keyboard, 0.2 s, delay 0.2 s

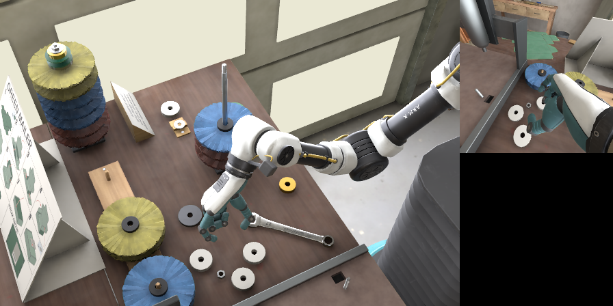R -3 1116 602, 20 87 -44, -91 0 -42, 36, tips 15 12 112, 15 82 113, 6 43 74, -10 40 66, -21 39 60. Base. Camera 1242, 0 81 59, 100 0 0

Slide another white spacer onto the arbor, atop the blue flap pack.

> d11 f37 s18 e3 j1 x1
